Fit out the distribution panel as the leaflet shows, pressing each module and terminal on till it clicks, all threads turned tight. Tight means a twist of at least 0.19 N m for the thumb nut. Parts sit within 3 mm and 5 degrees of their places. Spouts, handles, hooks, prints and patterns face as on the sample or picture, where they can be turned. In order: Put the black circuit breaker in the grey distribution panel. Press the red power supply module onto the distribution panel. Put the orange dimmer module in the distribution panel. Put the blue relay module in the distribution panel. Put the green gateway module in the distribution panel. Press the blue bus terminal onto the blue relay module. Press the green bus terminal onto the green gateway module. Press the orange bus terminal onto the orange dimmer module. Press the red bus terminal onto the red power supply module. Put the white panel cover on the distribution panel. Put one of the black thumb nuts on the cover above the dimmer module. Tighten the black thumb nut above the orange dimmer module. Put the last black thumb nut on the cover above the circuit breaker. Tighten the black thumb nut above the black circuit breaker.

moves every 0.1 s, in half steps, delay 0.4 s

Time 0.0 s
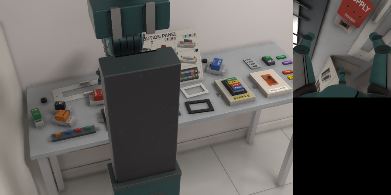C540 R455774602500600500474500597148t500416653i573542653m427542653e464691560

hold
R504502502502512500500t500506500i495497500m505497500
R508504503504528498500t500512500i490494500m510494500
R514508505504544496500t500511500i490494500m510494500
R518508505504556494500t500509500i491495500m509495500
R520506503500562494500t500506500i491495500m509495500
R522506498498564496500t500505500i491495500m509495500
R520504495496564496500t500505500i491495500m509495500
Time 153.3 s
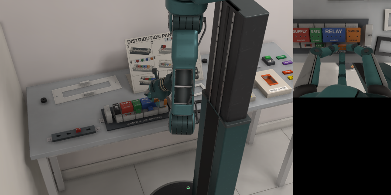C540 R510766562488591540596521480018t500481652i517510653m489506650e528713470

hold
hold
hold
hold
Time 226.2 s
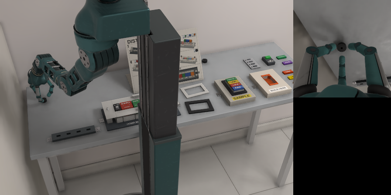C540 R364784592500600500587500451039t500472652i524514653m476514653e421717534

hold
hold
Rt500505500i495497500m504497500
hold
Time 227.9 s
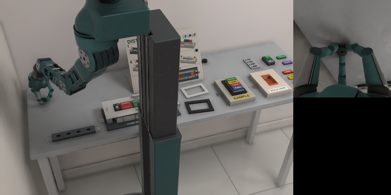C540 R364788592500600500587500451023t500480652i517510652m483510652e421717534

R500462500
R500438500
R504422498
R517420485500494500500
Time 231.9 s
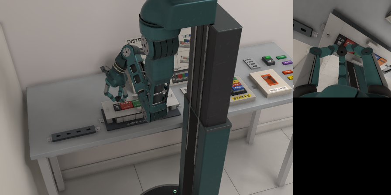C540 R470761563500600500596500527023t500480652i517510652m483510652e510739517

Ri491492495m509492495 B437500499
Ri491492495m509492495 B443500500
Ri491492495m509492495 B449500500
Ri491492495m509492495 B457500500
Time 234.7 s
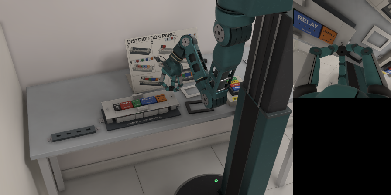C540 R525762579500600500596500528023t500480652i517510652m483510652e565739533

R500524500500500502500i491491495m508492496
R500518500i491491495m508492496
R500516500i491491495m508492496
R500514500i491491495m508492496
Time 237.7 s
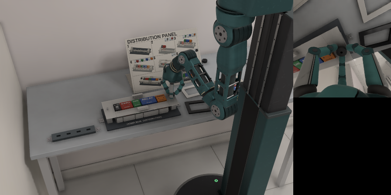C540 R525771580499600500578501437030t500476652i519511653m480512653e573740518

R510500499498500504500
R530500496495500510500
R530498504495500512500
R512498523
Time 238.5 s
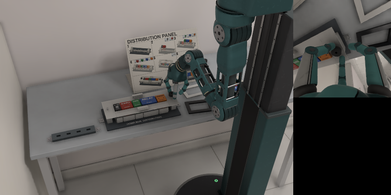C540 R529771581493600498578504437040t500471653i524514653m476514653e573740517

R474496468m509495498
R497496456m504498499
R521500458i497498499m501500500
R536504469i493496498
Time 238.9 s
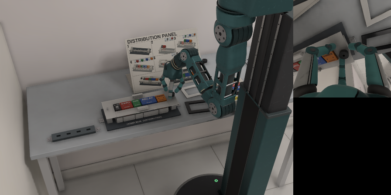C540 R522770582493600497578504437041t500472652i524514653m473515653e571740521

R542506493i493496498m499501500
R538504519i498499499
R527504538
R511504545t500508498i501501500
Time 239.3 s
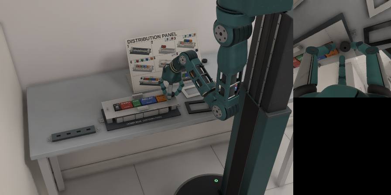C540 R525770575493600498578504437039t500472652i525515653m477513652e575740515

R487502537t500508498
R464500523t500502499
R452496504t500500501
R455496487m507496499
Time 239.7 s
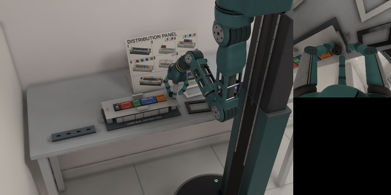C540 R529771581493600498578504437039t500471653i523513652m476514652e573740516

R472496470m508495498
R499498458t500499500m503498500
R523500456i497498500
R538504465i493496499m499501500
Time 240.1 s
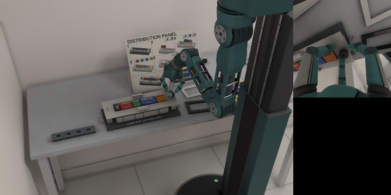C540 R522771582493600498578504437040t500473653i524514652m474515653e571740521

R541506491i494496499
R538504521i498499500
R527504540t500505499
R510504547t500509498
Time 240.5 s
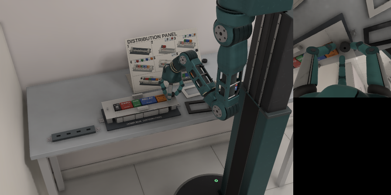C540 R525770575493600498578504437039t500472653i525515653m477513653e575740515

R487502537t500509498i501500500
R465498521t500502499
R454496501t500499500
R453496487m507496499
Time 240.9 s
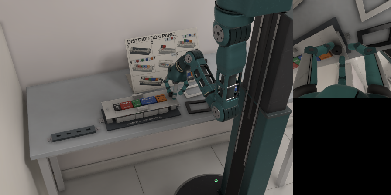C540 R529771581493600498578504437039t500471653i523513653m476514652e573740516

R472496472m508495498
R499496458m503498499
R523500456m500500499
R538504465i494496498m499501500
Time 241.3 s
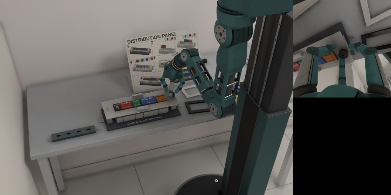C540 R522771582493600498578504437040t500473652i524514653m474515653e571740521

R542506493i494496498
R536504519i498499499
R527506540
R512504547t500509498
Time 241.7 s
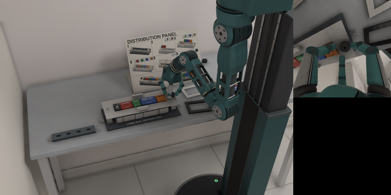C540 R525771575493600498578504437039t500473652i525515653m477513652e575740515

R489500539t500509498
R466498523t500503499
R454498501t500499500
R453496485m507496499
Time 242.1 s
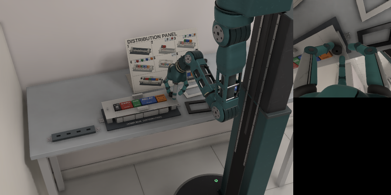C540 R529771581493600498578504437039t500471653i523513652m476514652e573740516

R472496470m508495498
R497496460m503498499
R523500458i498499500m501500500
R538504465i494496499
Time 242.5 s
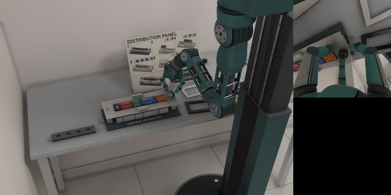C540 R522771582493600498578504437039t500473652i523514652m474515653e571740521

R541506491m499501500
R536504519
R527506540i499500500
R512504547t500509498
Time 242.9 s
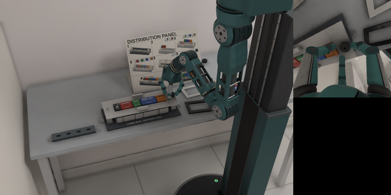C540 R525771575493600498578504437039t500473652i526515653m477513652e575740515

R489500539t500508498
R466498523t500502500
R454498501
R453496485t500498501m507496499
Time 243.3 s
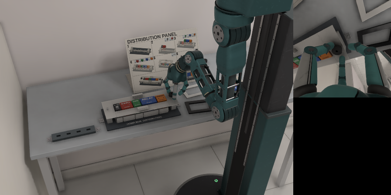C540 R529771581493600498578504437039t500471653i524514653m476514652e573740516

R476496478502500496500t500499500m509495498
R513500483503500488500m503498500
R531502488503500488500
R521500490503500492500m499501500
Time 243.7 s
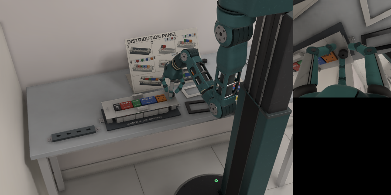C540 R522771582493600498578504437040t500473653i524514653m474515653e571740521

hold
R498500500
hold
hold
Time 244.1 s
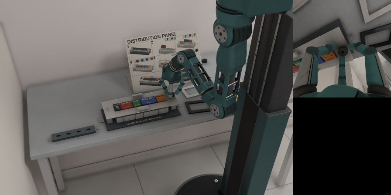C540 R525771580500600500578500437038t500473652i524514653m477513653e573740519

R522502498497500510500
R538504499495500516500
R525504514497500514500
R498502530
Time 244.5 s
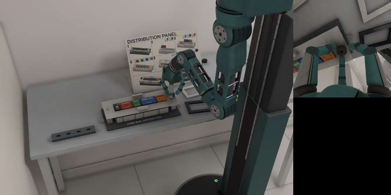C540 R525771580501600500578499437038t500473652i524514653m476514652e573740519

R470498528
R457496515
R454494495m506497499
R464496477m509495498
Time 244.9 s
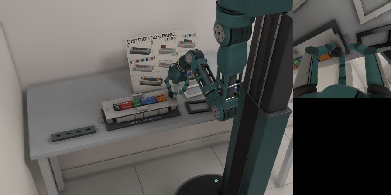C540 R529772582492600498578505438039t500472652i524514653m476514652e573740517

R485496461
R509498455m502499500
R531502460m499500500
R540504477i493496498
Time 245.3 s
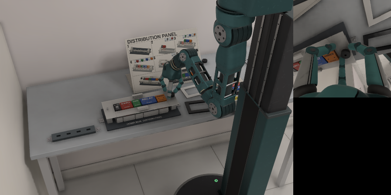C540 R521771582493600498578504438039t500472652i524514653m475514653e571740520

R541506507
R532508530i499500499
R519508545t500506499
R501504544t500509498
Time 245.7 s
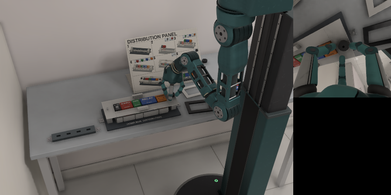C540 R526771575492600498578505438040t500471653i525514653m477513652e576739514

R474496532
R457494513t500501500
R451494494
R460496477m509495498
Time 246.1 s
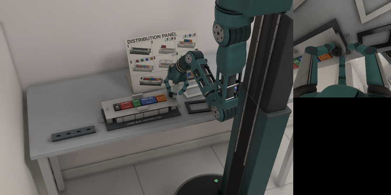C540 R529772582492600497578505438039t500472653i524514652m475514652e573740517

R485498463t500499500
R511498457m501499500
R533502459
R540504475i493496499
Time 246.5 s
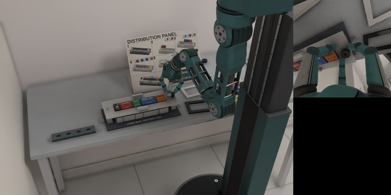C540 R521771582493600498578504438039t500473653i524514652m475514653e571740520

R538506505
R532508530i499499500
R519508545t500506498
R501504544t500508498
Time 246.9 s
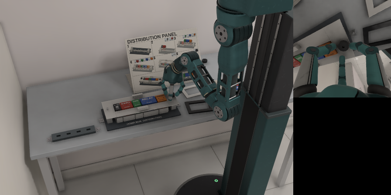C540 R526771575492600498578505438040t500471653i525514652m477513652e576739514

R476496532t500505499
R459494513t500501500
R451494494t500499500
R460496477m508495497
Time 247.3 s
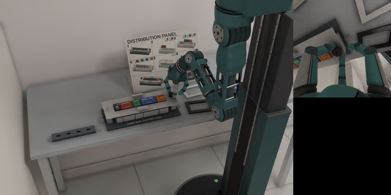C540 R529772582492600497578505438039t500472652i523513652m476514653e573740517

R485498463m506497498
R511498457m501499499
R531502460
R542504469i494496499m499501501
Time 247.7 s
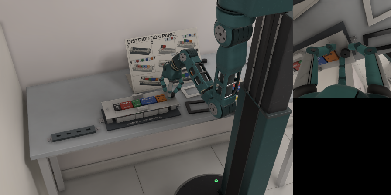C540 R521771582493600498578504438039t500473652i524514652m475514653e572740520

R542504501
R532508530t500501500i499499500
R520510547t500507499
R502506548498502498500t500509499
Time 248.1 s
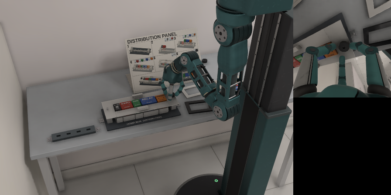C540 R525771575492600498578505438040t500471652i525514653m477514652e576739514

R476496534t500506499
R459492513t500501500
R451492492t500499500m506497498
R456494477m508495497
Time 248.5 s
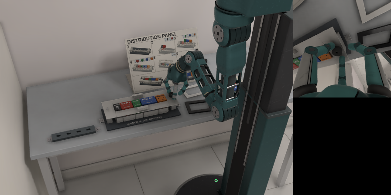C540 R528772582492600497578505438039t500472653i523513653m475514653e573740517

R481498465t500499500m506496498
R509500459m501499500
R533502459
R540504469498500498500i494496498
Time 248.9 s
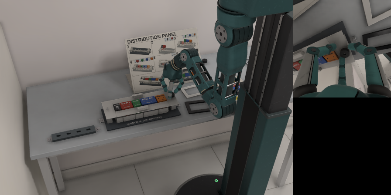C540 R521771581493600498578504437039t500473653i524514653m475514652e572740520

R520504503503502492500
R496506528503502484500i499499499
R490506533503500486500
Rt500502499i501500500
